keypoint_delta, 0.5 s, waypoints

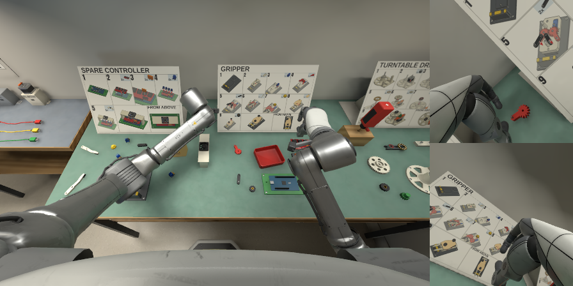R 306 489 422, 9 87 49, 15 -50 85, 7, tips 17 34 122, 18 68 124, 7 47 80, -11 43 71. L -76 622 593, -11 99 6, -5 5 -100, 15, tips 16 -28 122, 18 -71 124, 7 -47 80, -11 -43 71. Base. Head 0 55. Camera 1531, 0 82 57, 100 0 0

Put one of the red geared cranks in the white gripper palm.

R500499500499499503498504496t501501500i500500500m500500499r500500500 L497517516502500511501500496t500495499i500504498m500500500r500500499 B500500500 E501500
